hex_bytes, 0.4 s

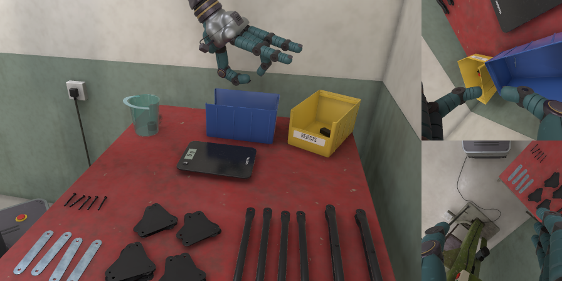R -412 147 291, 0 100 0, 85 0 53, 202, tips 0 -119 232, 37 116 235, 0 116 235, -37 116 235. L 144 354 1037, 60 78 -17, -59 57 56, 39, tips 0 34 208, 37 -162 209, 0 -33 211, -37 -160 210. Camera 564, 0 49 87, 100 -1 0

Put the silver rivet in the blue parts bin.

8047FD7FE8008008000008008008008008008008008008008008008008E48585AF8008008008F38009078FD8008008008006F68EA800800800
